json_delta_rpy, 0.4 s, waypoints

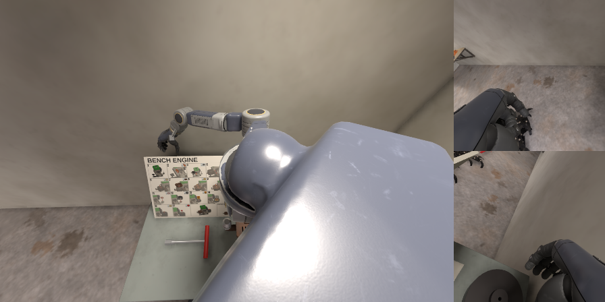R 574 -413 162, 0 0 -100, 94 33 0, 54, tips 15 12 124, 21 81 125, 4 81 125, -13 82 121, -27 84 109. L 297 433 424, 0 -1 -100, -98 18 0, 44, tips 15 -6 120, 15 -88 122, 7 -44 74, -10 -40 66, -21 -39 59. Base. Head -62 47. Camera 69 -71 731, 31 -60 -73, -89 -46 0

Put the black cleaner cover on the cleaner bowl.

{"right": {"position": {"x": -0.4, "y": -1.9, "z": -111.7}, "rotation": {"roll": -0.1, "pitch": -0.1, "yaw": 0.0}, "thumb": {"thumb_x": 0.1, "thumb_y": -0.2, "thumb_z": 0.0}, "index": {"index_x": 0.0, "index_y": 0.6, "index_z": 0.0}, "middle": {"middle_x": 0.8, "middle_y": -0.1, "middle_z": 0.0}, "ring": {"ring_x": 0.0, "ring_y": -0.2, "ring_z": 0.0}}, "left": {"position": {"x": 0.0, "y": -0.1, "z": 0.0}, "thumb": {"thumb_x": 0.0, "thumb_y": 0.1, "thumb_z": 0.0}, "index": {"index_x": 0.1, "index_y": 0.9, "index_z": -0.6}, "middle": {"middle_x": 0.0, "middle_y": 0.0, "middle_z": -0.1}, "ring": {"ring_x": 0.0, "ring_y": 0.0, "ring_z": 0.1}, "little": {"little_x": 0.2, "little_y": 0.0, "little_z": 0.0}}, "base": {"forward": 0.1, "left": 0.0, "turn_left": 0.0}}
